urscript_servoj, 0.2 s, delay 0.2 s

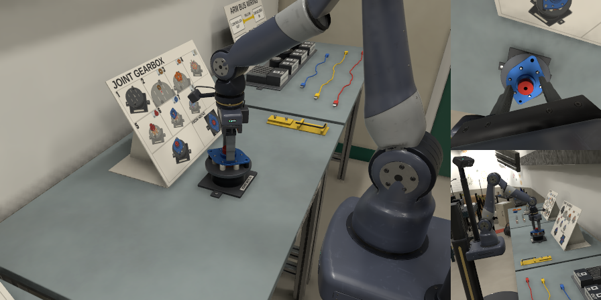R joints 9 27 98 0 55 -40, 455 -59 96, 1 0 -100, 52 -85 0, 56. Torso joints 489. Base. Camera 114 700 584, 36 -78 -51, -91 -42 0
servoj([0.1495, 0.4625, 1.7044, 0.0021, 0.9656, -0.6986])
rq_move(125)
set_torso([0.489])
set_base([0.000, 0.000, 0.0000])

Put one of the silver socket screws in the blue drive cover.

servoj([0.1854, 0.4129, 1.6634, 0.0016, 1.0563, -0.7169])
